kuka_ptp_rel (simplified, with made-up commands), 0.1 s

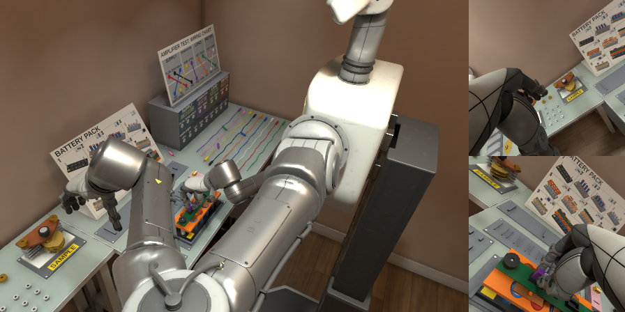R joints 14 10 -65 103 -22 -83 68, 463 35 111, 8 0 -100, 100 3 8, 2, tips 17 41 134, 25 59 135, 6 59 135, -11 47 60. L joints -15 98 5 144 53 -57 65, 462 402 424, 0 0 -100, -100 0 0, 104, tips 9 10 133, 25 -112 135, 7 -113 135, -11 -113 131. Torso joints 930. Base. Camera -19 739 1013, 33 -71 -62, -89 -46 5

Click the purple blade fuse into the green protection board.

R: PTP_REL {A1 -0.07, A2 0.00, A3 -0.05, A4 -0.01, A5 -0.08, A6 0.01, A7 0.03}
R: GRIP(0.0)
R: SET_thumb({thumb_x -1.0, thumb_y 0.1, thumb_z 0.0})
L: PTP_REL {A1 -0.11, A2 -0.06, A3 0.17, A4 -0.03, A5 0.07, A6 -0.03, A7 -0.10}
